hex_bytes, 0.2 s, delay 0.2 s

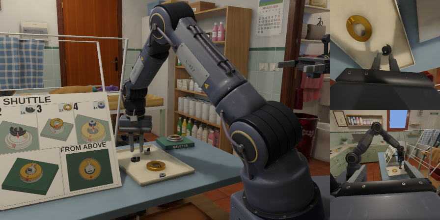R 430 33 934, -94 7 -34, -35 -7 93, 110. L -98 334 954, 1 99 14, -100 0 4, 22. Base. Camera 385, 0 20 98, 100 -1 0

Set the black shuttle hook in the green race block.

80080080080080080000080680281F800800800CC4800800800
